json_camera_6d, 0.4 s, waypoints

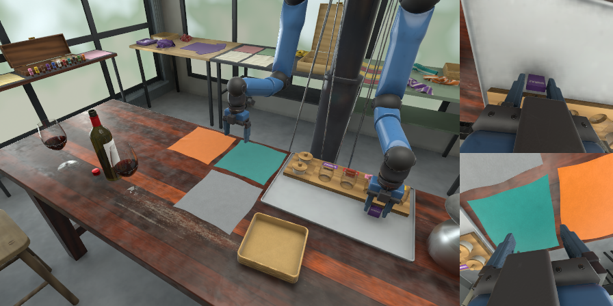R 30 -76 1122, 1 81 59, -80 -34 49, 94. L 506 197 890, 2 81 59, -86 -29 42, 46. Base. Camera 724, -1 -81 -59
{"right": {"position": [0.030, -0.076, 1.122], "rotation": [-0.595, 0.479, -0.645, -0.804, -0.341, 0.487], "gripper": 0.094}, "left": {"position": [0.506, 0.197, 0.890], "rotation": [-0.509, 0.515, -0.690, -0.861, -0.287, 0.420], "gripper": 0.046}, "base": [0.000, 0.000, 0.000]}

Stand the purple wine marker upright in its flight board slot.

{"right": {"position": [0.030, -0.076, 1.122], "rotation": [-0.595, 0.479, -0.646, -0.804, -0.341, 0.487], "gripper": 0.094}, "left": {"position": [0.506, 0.197, 0.889], "rotation": [-0.508, 0.515, -0.690, -0.861, -0.287, 0.420], "gripper": 0.034}, "base": [0.000, 0.000, 0.000]}
